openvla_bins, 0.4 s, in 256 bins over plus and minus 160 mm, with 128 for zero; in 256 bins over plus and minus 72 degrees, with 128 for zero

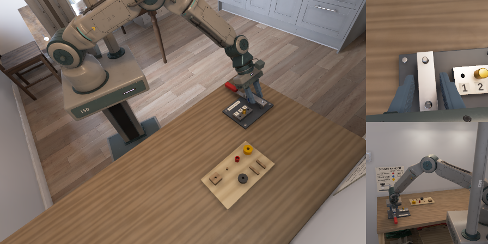R 304 -101 814, 46 81 36, -77 57 -28, 36. Camera 675, -16 -60 -79

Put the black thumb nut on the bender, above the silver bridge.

126 124 123 128 128 128 83
